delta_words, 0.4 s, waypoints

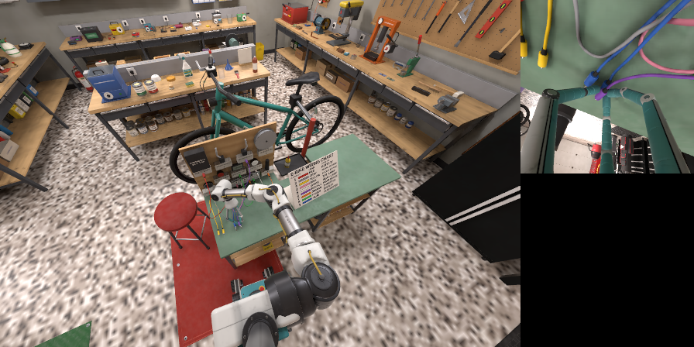R -143 1140 434, 28 87 -41, 89 -8 44, 8, tips 0 -21 199, 4 2 200, -6 2 200. Base. Camera 1165, 0 80 59, 100 1 0

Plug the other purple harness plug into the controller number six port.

R up 4 close 8t500506498i491495496m510496496
